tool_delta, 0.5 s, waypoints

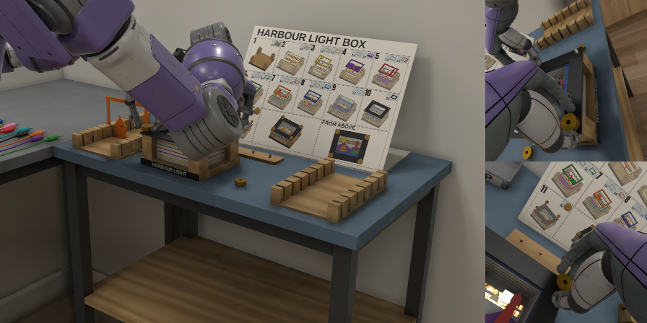R -11 412 1385, -1 100 -1, 55 1 83, 24, tips 15 28 125, 24 68 126, 6 66 125, -10 43 56. L -198 411 1381, 0 100 1, -98 0 21, 24, tips 13 -27 124, 24 -67 125, 6 -66 124, -10 -42 57. Base. Camera 503, 1 34 94, 100 -2 0

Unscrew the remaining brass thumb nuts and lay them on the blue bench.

R500501499499500603492t500502500i500496500m500496499r500498509 L500500500501500602481t502495500i500503500m500502501r500502509
